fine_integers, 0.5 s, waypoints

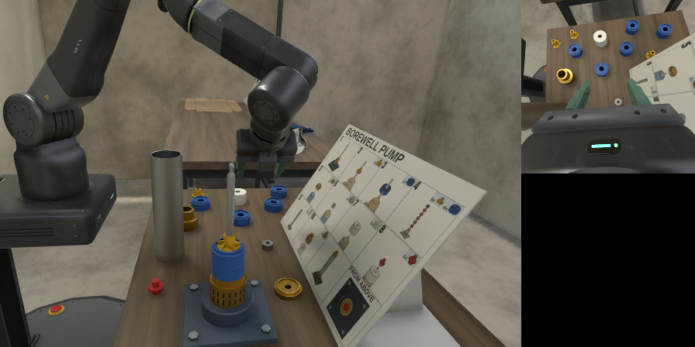R 534 -175 894, 2 64 -77, 100 -4 0, 68. Base. Camera 406 -839 1129, 18 92 -33, 98 -17 6
53352,-17548,89378,-18551,-17896,-6738,6829,0,0,0

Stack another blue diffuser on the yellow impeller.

51114,-7404,78072,-17127,-18904,-6208,6829,2,-1,0
